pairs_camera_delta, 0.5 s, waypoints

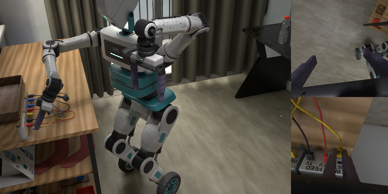R -552 148 1599, -45 82 35, 27 50 -83, 14. L 10 -17 1231, 4 85 52, -71 -34 62, 128. Base. Camera 991, -4 -85 -52

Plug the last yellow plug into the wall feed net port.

R: position x=-27 y=+9 z=-12 grip=-14 | base forward=+0 left=+0 turn_left=+0.0
